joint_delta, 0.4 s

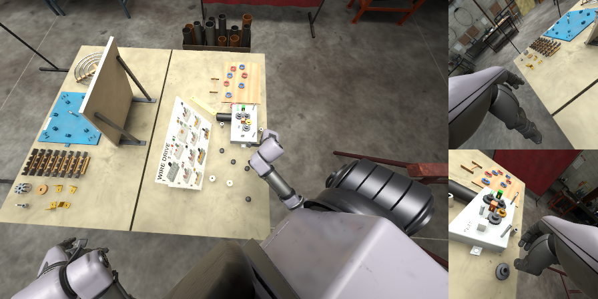R joints -27 1 128 -32 -83 61, 276 -362 124, 0 0 -100, 47 -88 0, 26, tips 15 26 124, 22 67 125, 5 67 125, -11 40 66, -27 38 59. L joints -3 29 140 3 -109 49, 379 394 288, 0 0 -100, -78 -63 0, 96, tips 15 12 123, 26 -105 124, 5 -106 125, -16 -106 122, -40 -102 103. Torso joints 637. Base. Camera 199 -34 842, 24 -21 -95, -66 -75 0

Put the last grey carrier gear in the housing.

R442493411478635564501t500501500i500500500m500500500r500500499l500500500 L500500500499501500500 B500500500
